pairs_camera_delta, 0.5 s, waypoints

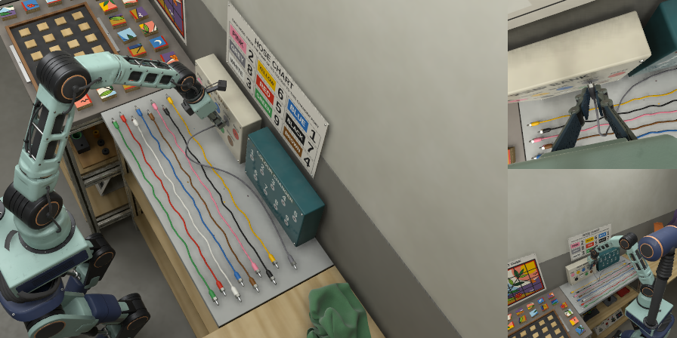R -112 -150 1783, 31 34 89, 50 73 -46, 14. Base. Camera 1543, 6 -56 -83

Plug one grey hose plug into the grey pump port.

position x=+15 y=-8 z=+4 rotation rx=+1.2 ry=+1.1 rz=-0.6 grip=-14 | base forward=+0 left=+0 turn_left=+0.0
